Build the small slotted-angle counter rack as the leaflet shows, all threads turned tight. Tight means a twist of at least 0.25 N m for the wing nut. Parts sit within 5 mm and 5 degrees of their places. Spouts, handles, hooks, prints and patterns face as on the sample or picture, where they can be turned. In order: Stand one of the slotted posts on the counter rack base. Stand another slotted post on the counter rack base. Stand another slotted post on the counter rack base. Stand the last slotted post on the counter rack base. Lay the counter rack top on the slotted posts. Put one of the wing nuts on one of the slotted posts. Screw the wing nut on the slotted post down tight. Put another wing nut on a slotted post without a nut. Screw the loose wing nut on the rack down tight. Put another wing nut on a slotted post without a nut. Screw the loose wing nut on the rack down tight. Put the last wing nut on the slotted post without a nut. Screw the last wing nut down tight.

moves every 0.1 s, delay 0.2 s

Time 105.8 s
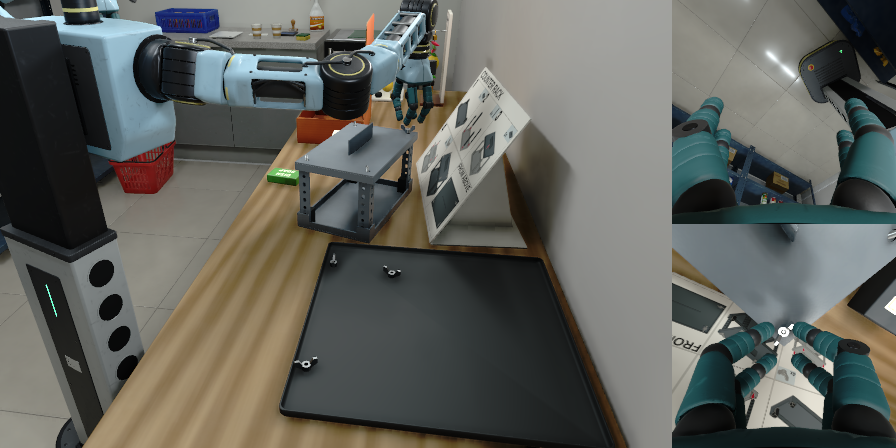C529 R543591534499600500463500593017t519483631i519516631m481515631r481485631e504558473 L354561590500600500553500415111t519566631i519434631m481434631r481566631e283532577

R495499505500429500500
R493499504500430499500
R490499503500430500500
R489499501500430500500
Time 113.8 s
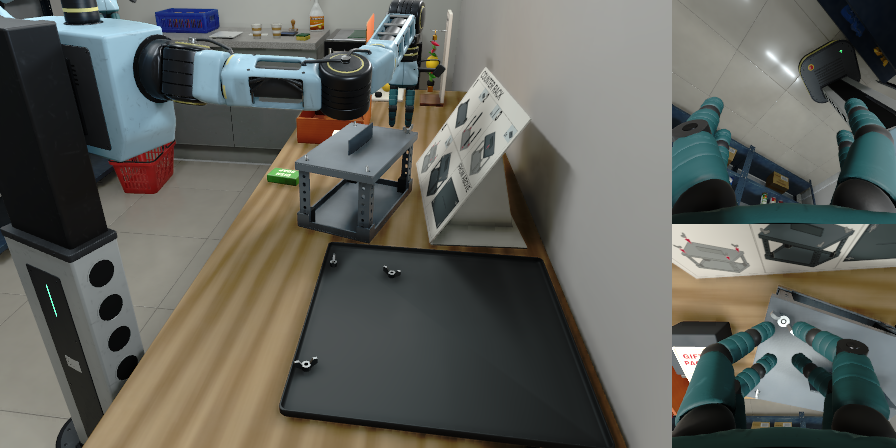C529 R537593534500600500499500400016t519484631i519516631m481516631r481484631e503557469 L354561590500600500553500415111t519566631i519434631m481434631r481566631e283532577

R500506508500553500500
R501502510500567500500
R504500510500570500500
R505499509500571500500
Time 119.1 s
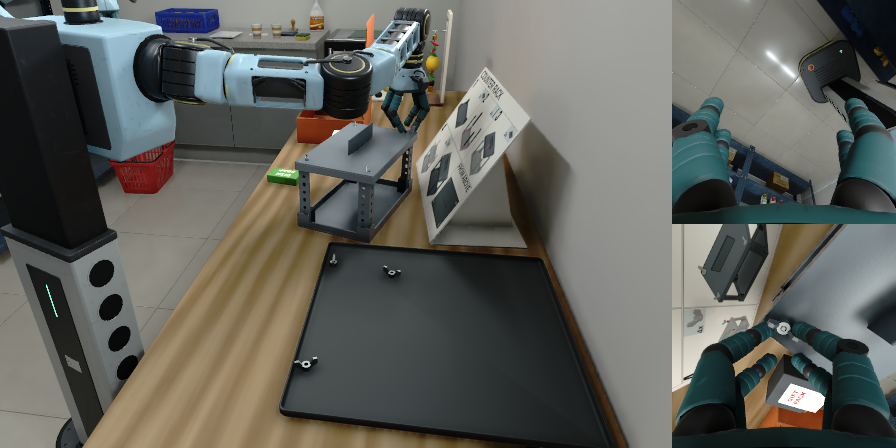C529 R541596538499600500403499478016t519483631i519516631m481516631r481484631e504558474 L354561590500600500553500415111t519566631i519434631m481434631r481566631e283532577

Ri500501500
hold
R499499499500502499500t500501500
hold
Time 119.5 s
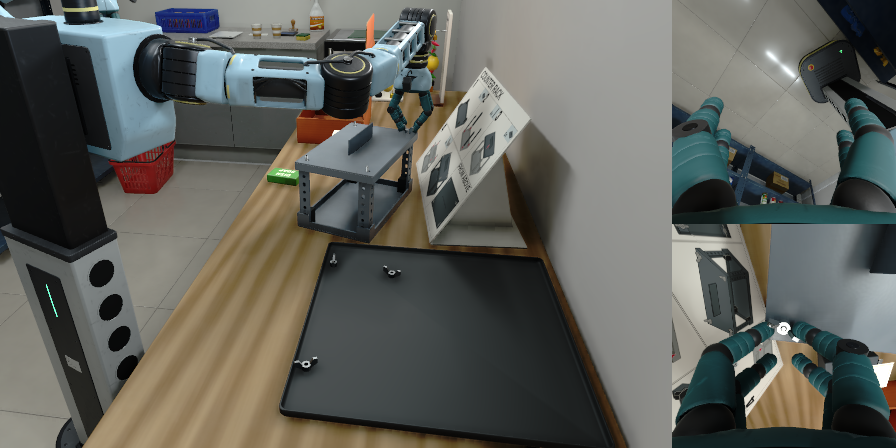C529 R543596538499600500405499531016t519484631i519516631m481516631r481484631e504559475 L354561590500600500553500415111t519566631i519434631m481434631r481566631e283532576

Ri500499500
hold
R500499499500511500500t500501499
R503500497500531500500
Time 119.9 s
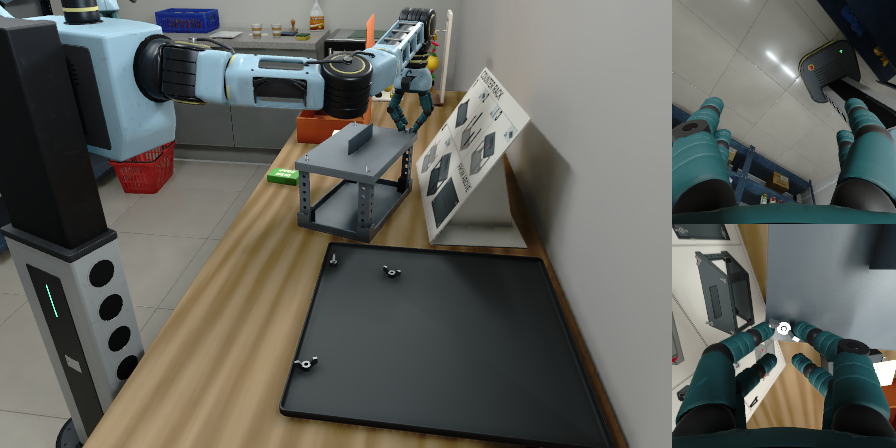C529 R543596538500600500405500532017t519484631i519517631m481516631r481484631e504559475 L354561590500600500553500415111t519566631i519434631m481434631r481566631e283532577

R505500495500549500500
R506499493500559500500
R505499492500562500500t500502500
R504499491500563500500
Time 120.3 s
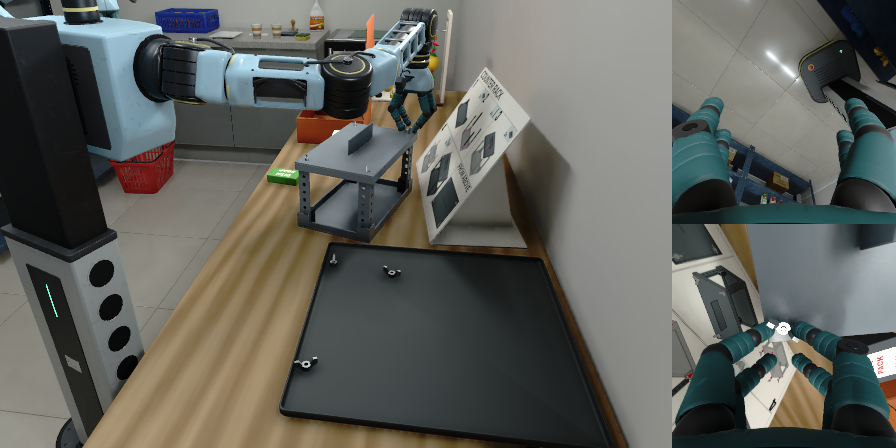C529 R544596538500600500414500550016t519484631i519516631m481516631r481484631e504559475 L354561590500600500553500415111t519566631i519434631m481434631r481566631e283532577

R502499490500563500500i500499499
R500499489500563500500
R499499491500552500500
R499499494500532500500
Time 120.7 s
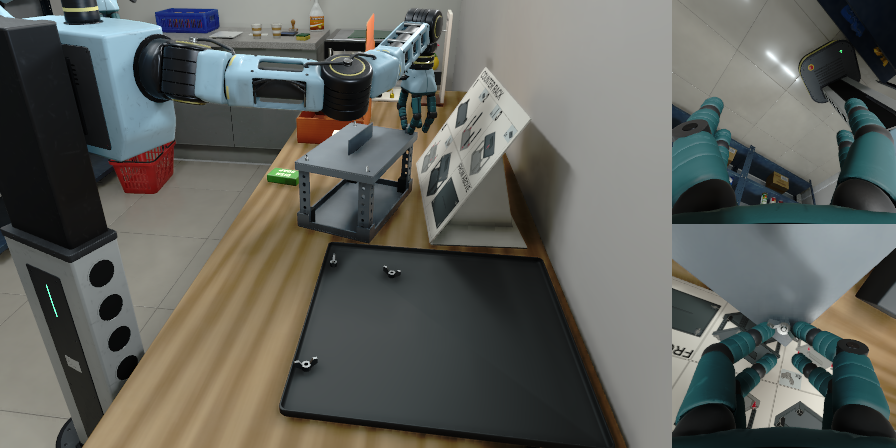C529 R546596535500600500478500597016t518484631i519516631m481516631r481484631e504559474 L354561590500600500553500415111t519566631i519434631m481434631r481566631e283532577

R499499497500514500500
Ri500499500
Rt500501500
hold
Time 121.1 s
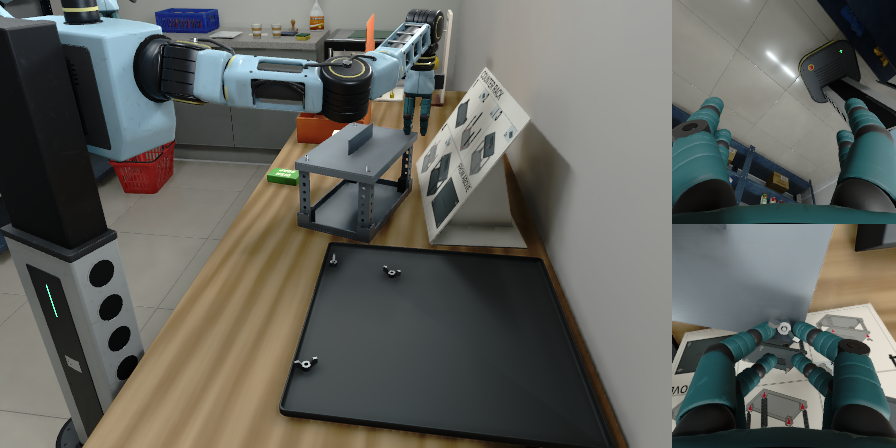C529 R547596533500600500523500597016t518484631i519517631m481516631r481484631e503559472 L354561590500600500553500415111t519566631i519434631m481434631r481566631e283532577

R499499500500496500500
R499497503500477500500t500500499i500498500
R499494507500455500500
R498492510500439500500i500499500
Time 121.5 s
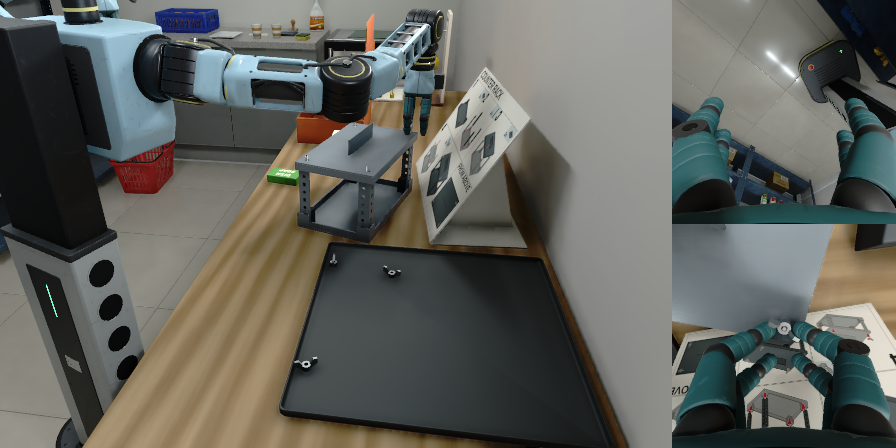C529 R547596533500600500521500598016t518485631i519517631m481516631r481484631e503559472 L354561590500600500553500415111t519566631i519434631m481434631r481566631e283532577

R496490510500432500500t500499500
R494490509500430500500i500501500
R492489508501430500500
R490491506501430500500
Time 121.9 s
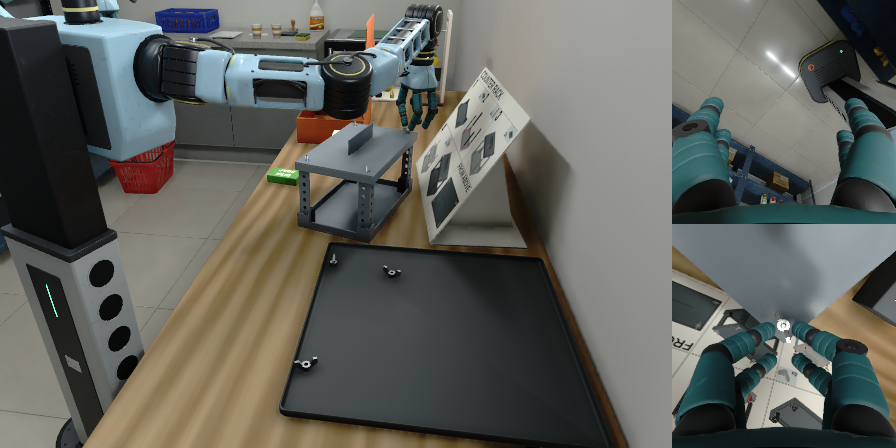C529 R546594536500600500454500589015t518484630i519515631m481516631r481484631e504559475 L354561590500600500553500415111t519566631i519434631m481434631r481566631e283532577

R489493504500430500500e500494499
R488496502500429500500
R488498500500429500500
R488499498500429500500
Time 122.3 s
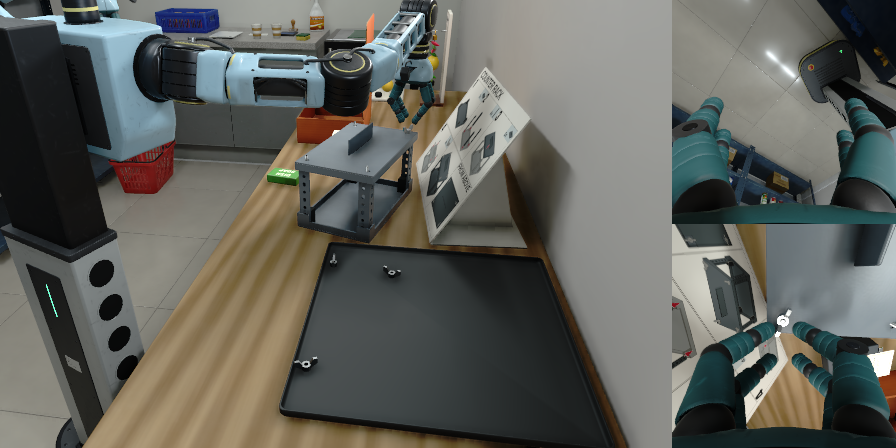C529 R543591538500600500404500526016t518484631i519516631m481516631r481484631e504558476 L354561590500600500553500415111t519566631i519434631m481434631r481566631e283532576

R489500496501430500500
R490500493501430500500
R491500492500430500500
R492500490500429500500
